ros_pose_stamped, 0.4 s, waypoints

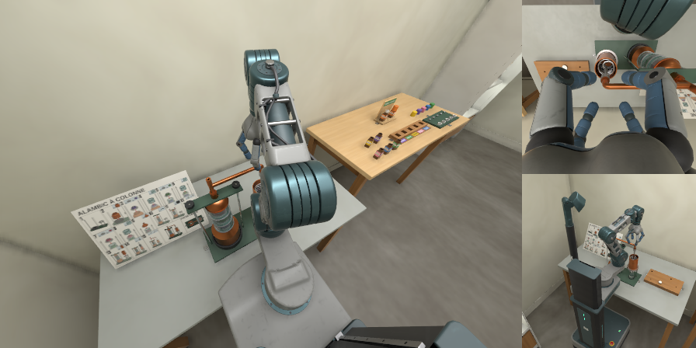R 372 -94 445, 0 0 -100, 72 70 0, 64, tips 0 -41 158, 42 0 158, 0 41 158, -42 0 157. Base. Camera 8 123 837, 57 -34 -75, -51 -86 0
pose: {position: {x: 0.3716, y: -0.0937, z: 0.4453}, orientation: {x: -0.389, y: -0.921, z: -0.001, w: 0.001}}
gripper: {position: 0.0638}
thumb: {thumb_x: 0.0000, thumb_y: -0.0414, thumb_z: 0.1578}
index: {index_x: 0.0418, index_y: 0.0000, index_z: 0.1579}
middle: {middle_x: 0.0000, middle_y: 0.0414, middle_z: 0.1578}
ring: {ring_x: -0.0418, ring_y: 0.0000, ring_z: 0.1573}
base: {forward: 0.0000, left: 0.0000, turn_left: 0.000}

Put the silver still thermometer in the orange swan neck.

pose: {position: {x: 0.3758, y: -0.1777, z: 0.4133}, orientation: {x: -0.388, y: -0.922, z: -0.002, w: 0.001}}
gripper: {position: 0.0639}
thumb: {thumb_x: 0.0000, thumb_y: -0.0415, thumb_z: 0.1577}
index: {index_x: 0.0419, index_y: 0.0000, index_z: 0.1579}
middle: {middle_x: 0.0000, middle_y: 0.0415, middle_z: 0.1577}
ring: {ring_x: -0.0419, ring_y: 0.0000, ring_z: 0.1573}
base: {forward: 0.0002, left: 0.0000, turn_left: 0.001}
